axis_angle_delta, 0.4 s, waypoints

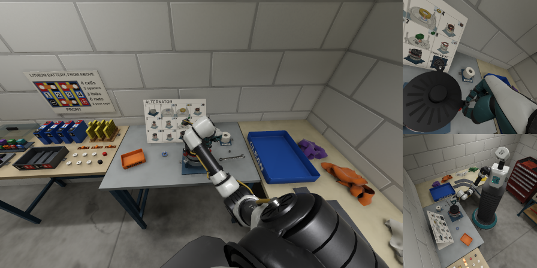R 466 -418 184, 1 0 -100, 42 -91 0, 5, tips 15 31 125, 16 59 127, 6 44 74, -10 40 66, -21 39 60. Base. Head -37 41. Camera 60 -54 733, 60 -45 -66, -60 -80 0

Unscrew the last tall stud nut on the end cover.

position: 0.1 -0.1 -0.1; rotation: -0.01 0.01 1.00 33.3; gripper: 0.0; thumb: 0.1 1.7 -0.5; index: 0.2 -1.5 -0.6; middle: 0.1 0.0 -0.3; ring: 0.0 0.0 -0.3; little: 0.1 0.0 -0.3
base: 0.0 0.0 0.0
